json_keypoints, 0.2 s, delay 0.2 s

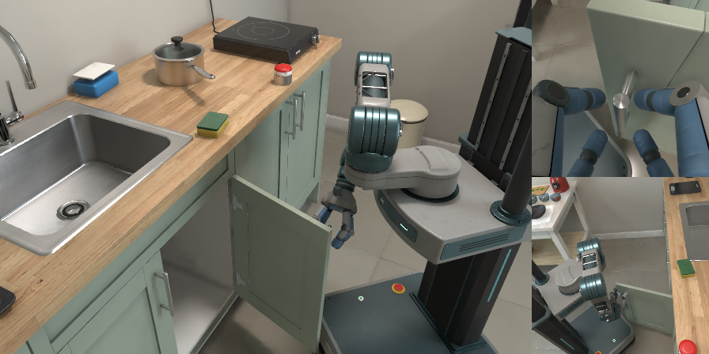R 257 -125 628, 50 54 -68, 19 -83 -52, 51, tips 0 -35 157, 34 0 157, 0 35 157, -35 0 157. Camera 752 794 1600, -25 -77 -58, -95 31 0
{"arm": {"points": [196.5, -189.8, 709.4, 249.7, -95.5, 646.7, 263.3, -154.6, 609.7], "thumb": [0.0, -35.1, 157.0], "index": [33.6, 0.0, 156.9], "middle": [0.0, 34.9, 157.0], "ring": [-34.8, 0.0, 156.8]}}

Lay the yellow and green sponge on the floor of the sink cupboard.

{"arm": {"points": [193.0, -195.2, 713.4, 247.1, -101.7, 650.5, 260.1, -160.2, 613.9], "thumb": [0.0, -34.8, 157.2], "index": [34.7, 0.0, 156.9], "middle": [0.0, 35.0, 157.0], "ring": [-34.1, 0.0, 157.8]}}
